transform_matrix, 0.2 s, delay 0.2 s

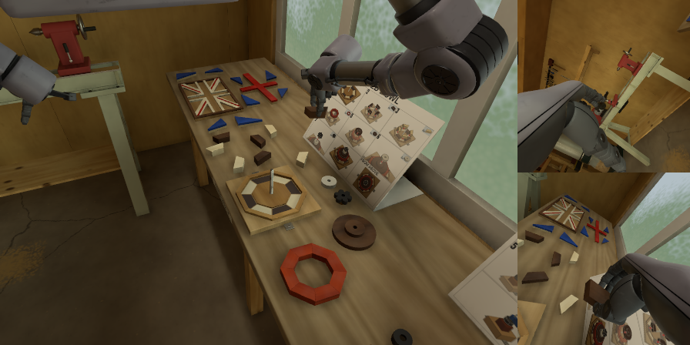R 291 -429 1000, 0 0 -100, 97 -25 0, 24, tips 15 27 124, 22 66 125, 5 66 125, -12 43 56, -28 40 50. L 397 337 1096, 36 52 -77, -87 -11 -48, 96, tips 15 12 123, 26 -105 124, 5 -106 125, -16 -106 122, -40 -102 103. Base. Camera -468 -20 1461, 74 -22 -64, -29 -96 -1
right matrix: 0.250 0.968 0.001 0.291 0.968 -0.250 0.000 -0.429 0.001 0.001 -1.000 1.000; gripper: 0.024; thumb: 0.015 0.027 0.124; index: 0.022 0.066 0.125; middle: 0.005 0.066 0.125; ring: -0.012 0.043 0.056; little: -0.028 0.040 0.050
left matrix: 0.332 -0.870 0.364 0.397 -0.849 -0.107 0.518 0.337 -0.411 -0.481 -0.774 1.096; gripper: 0.096; thumb: 0.015 0.012 0.123; index: 0.026 -0.105 0.124; middle: 0.005 -0.106 0.125; ring: -0.016 -0.106 0.122; little: -0.040 -0.102 0.103
base: 0.000 0.000 0.000

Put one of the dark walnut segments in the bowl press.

right matrix: 0.250 0.968 0.001 0.292 0.968 -0.250 -0.001 -0.428 0.000 0.001 -1.000 1.000; gripper: 0.009; thumb: 0.017 0.046 0.118; index: 0.021 0.056 0.122; middle: 0.005 0.056 0.121; little: -0.027 0.040 0.051
left matrix: 0.332 -0.870 0.365 0.398 -0.850 -0.107 0.516 0.338 -0.410 -0.482 -0.775 1.096
base: 0.065 0.077 -0.171
